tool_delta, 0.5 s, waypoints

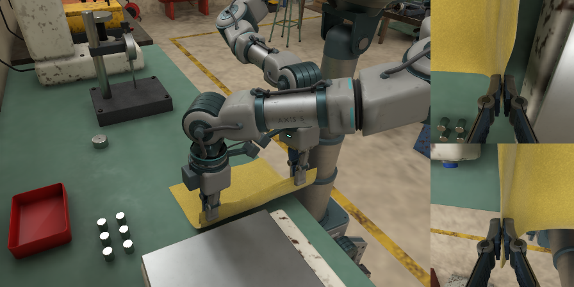R 180 480 518, 9 98 -19, -47 21 86, 2. L -15 481 422, 0 100 0, 48 1 -88, 3. Base. Camera 560, -1 60 80, 100 1 0

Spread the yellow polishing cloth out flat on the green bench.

R501511497498500500498 L500488500500500500497
